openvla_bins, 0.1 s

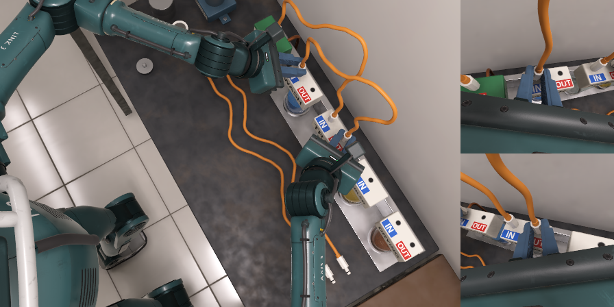R 223 -28 981, 46 -50 73, 82 55 -14, 13. L 136 -174 1013, 78 -2 62, 17 97 -19, 13. Base. Camera 1140, 0 -23 -97

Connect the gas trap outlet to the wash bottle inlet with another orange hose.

128 129 131 127 127 128 0 128 128 130 128 128 128 0 128 128 128
